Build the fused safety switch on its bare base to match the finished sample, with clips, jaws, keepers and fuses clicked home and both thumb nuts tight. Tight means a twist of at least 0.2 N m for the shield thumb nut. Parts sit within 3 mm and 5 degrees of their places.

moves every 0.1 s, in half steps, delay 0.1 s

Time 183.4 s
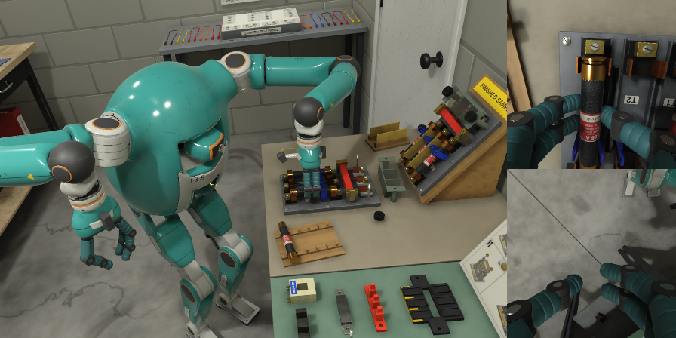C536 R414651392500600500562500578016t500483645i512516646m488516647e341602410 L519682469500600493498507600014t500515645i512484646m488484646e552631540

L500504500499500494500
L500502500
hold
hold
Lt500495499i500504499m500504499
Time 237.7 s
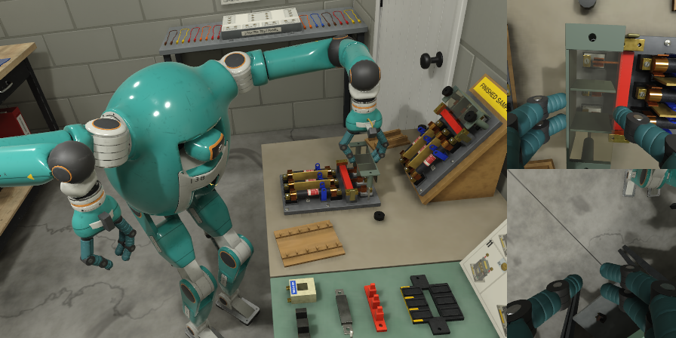C536 R414651392501600500562500578016t500483645i512516646m488516647e341602410 L556666481503600498400503498043t500530645i512470646m488470646e553621556

L500528500
L500536500
L500536500
L500536500
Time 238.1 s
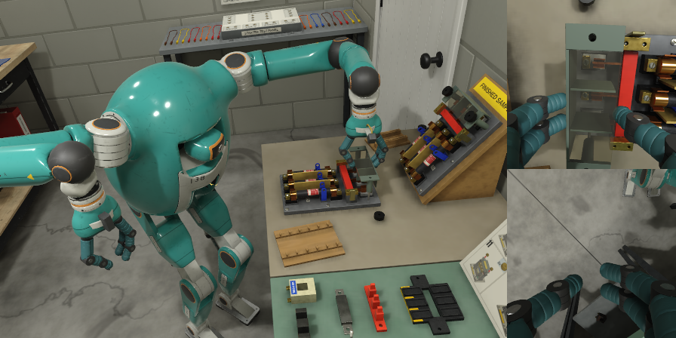C536 R414651392500600500562500578016t500483645i512516646m488516647e341602410 L556671481503600498400503498043t500530645i512470646m488470646e553623556

L500534500
L500524500
L500514500
hold
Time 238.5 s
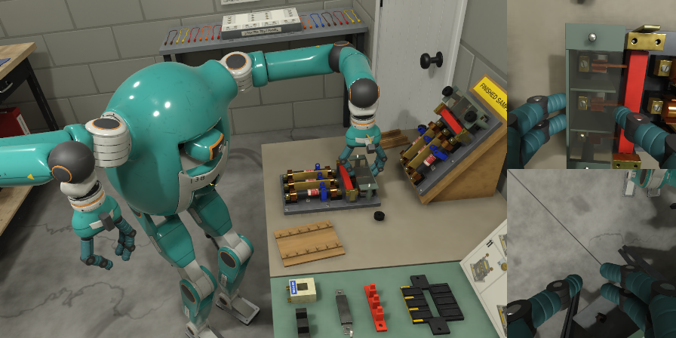C536 R414651392500600500562500578016t500483645i512516646m488516647e341602410 L556678481503600498400503498043t500530645i512470646m488470646e553626557

hold
hold
Lt500495499i500505499m500505499
Lt500499500i500501500m500501500
Lt500501500i500498500m500498500
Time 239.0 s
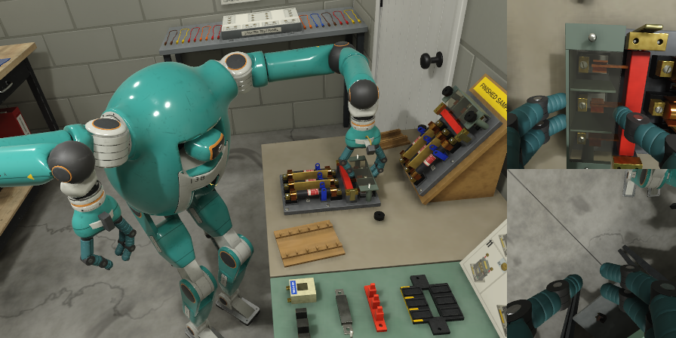C536 R414651392501600500562500578016t500483645i512516646m488516647e341602410 L556678481504600498400504498043t500530645i512470646m488470646e553627557

Lt500502500i500497500m500497500
Lt500504500i500496500m500496500
Lt500504500i500496500m500496500
Lt500505500
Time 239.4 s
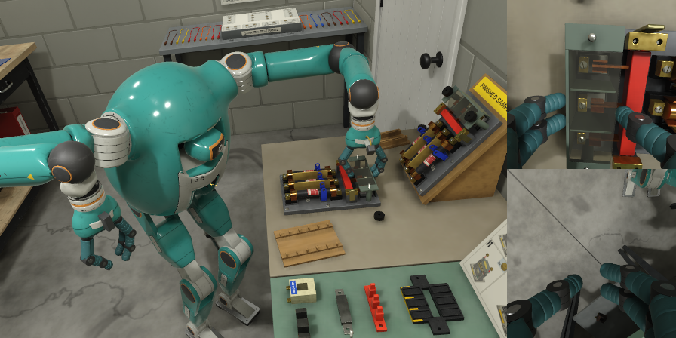C536 R414651392500600500562500578016t500483645i512516646m488516647e341602410 L556678481504600498400504498048t500532645i512467646m488467646e553627557

Li500499500m500499500
Lt500505500
hold
L497490499t500505500
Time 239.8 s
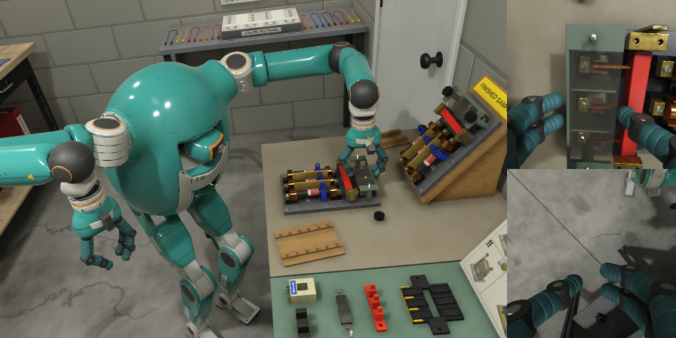C536 R414651392500600500562500578016t500483645i512516646m488516647e341602410 L556678481503600498400503498052t500534645i512465646m488465646e553627557

L499470498
L503458481500492500500t500494501i500508500m500508500
L508460453500478500500t500495500i500504500m500504500
L510472417501464502500t500478495i500516497m500516497e495486413
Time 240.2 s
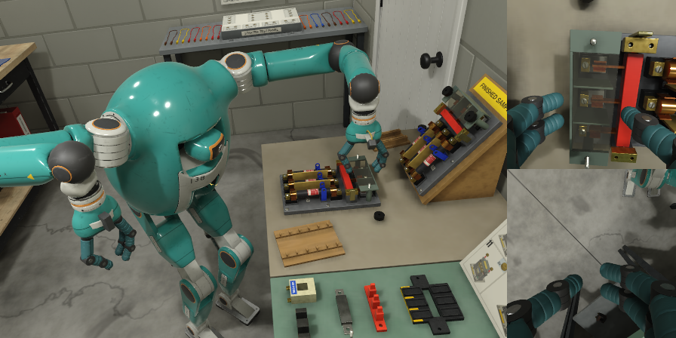C536 R414650392500600500562500578016t500483645i512516646m488516647e341602410 L556673480503600498400503496054t500537645i512466647m488466646e553625555

L515482389502450504500t500496500i500505500m500505500e486492382
L516504382502448504500t500497501i500504500m500504500e476504375
L514536396502454504500t500489498i500510498m500510498
L511556425501466502500t500500501i500500501m500500501
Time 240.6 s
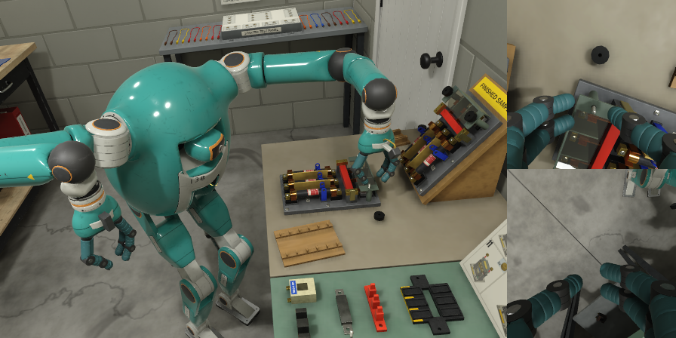C536 R414651392500600500562500578016t500483645i512516646m488516647e342602410 L559669459501600500407500464034t500526644i512475646m488475646e551624532

L505558461499482498500i500498501
L503544488499494498500
L502522499497498499500
hold
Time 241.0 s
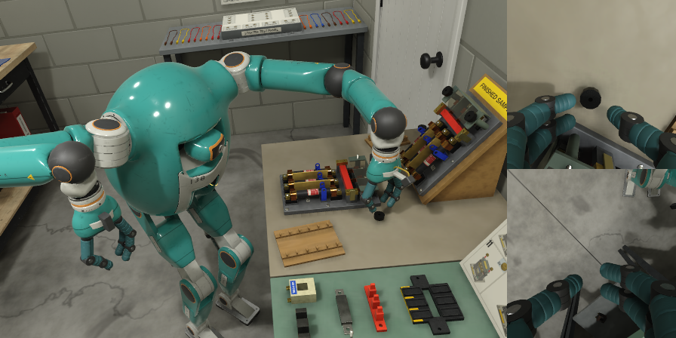C536 R414651392500600500562500578016t500483645i512516646m488516647e342602410 L561680448500600501414500450032t500525645i512476646m488476647e547629521

hold
hold
L498510501500502500500
L498522501
